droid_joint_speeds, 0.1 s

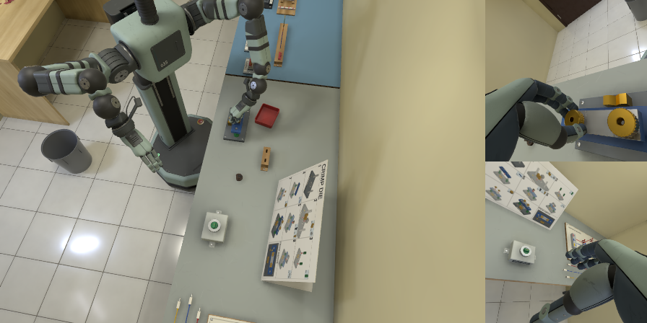R joints 164 57 43 105 71 -14 -48, 478 -344 386, 0 0 -100, 100 0 0, 81, tips 13 -10 103, 18 89 104, 3 90 105, -11 90 102. L joints 124 10 9 104 -26 -27 -93, 425 83 100, -1 0 -100, 21 98 0, 17, tips 14 -24 104, 20 -52 105, 5 -53 105, -9 -36 47. Torso joints 754. Base. Camera 1016 -447 1241, -33 31 -89, 70 71 -1

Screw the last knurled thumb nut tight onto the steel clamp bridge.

[0.01, 0.01, 0.00, 0.01, 0.01, 0.00, 0.00, 0.00, 0.000, 0.000, 0.000, 0.000, 0.000, 0.000, 0.000, 0.000, 0.000, 0.000, 0.000, 0.000, -0.23, -0.45, -0.09, -0.72, -0.33, -1.21, -0.91, 0.98, 0.000, 0.000, 0.000, 0.000, 0.000, 0.000, 0.000, 0.000, 0.000, 0.000, 0.000, 0.000, 0.000, 0.000, 0.000, 0.00]
